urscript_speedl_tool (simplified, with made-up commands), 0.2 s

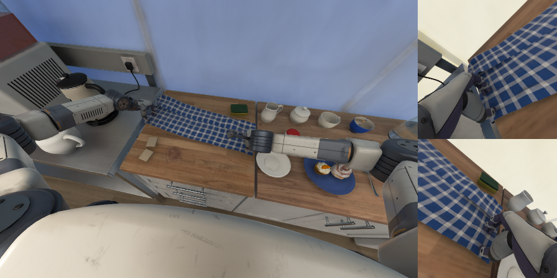R 186 576 356, 0 100 0, 28 0 96, 34, tips 14 22 124, 24 71 125, 6 71 125, -10 41 66, -21 39 59. L -327 576 546, 0 100 -1, -33 -1 -94, 35, tips 15 -21 124, 23 -71 125, 7 -71 125, -10 -40 66, -21 -40 59. Base. Camera 591, 0 83 56, 100 0 0

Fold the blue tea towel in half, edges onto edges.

right: speedl(in_tool([-0.002, 0.001, 0.016, 0.00, 0.00, 0.00]), a=5)
right: rq_move(165)
right: set_thumb([0.000, 0.000, 0.000])
right: set_index([0.000, 0.000, 0.000])
right: set_middle([0.000, 0.000, 0.000])
right: set_ring([0.000, 0.000, 0.000])
right: set_little([0.000, 0.000, 0.000])
left: speedl(in_tool([0.001, 0.002, 0.011, 0.00, 0.00, 0.00]), a=5)
left: rq_move(163)
left: set_thumb([-0.001, -0.005, -0.001])
left: set_index([0.000, 0.000, 0.000])
left: set_middle([0.000, 0.000, 0.000])
left: set_ring([0.000, 0.000, 0.000])
left: set_little([0.000, 0.000, 0.000])
set_base([0.000, 0.000, 0.00])
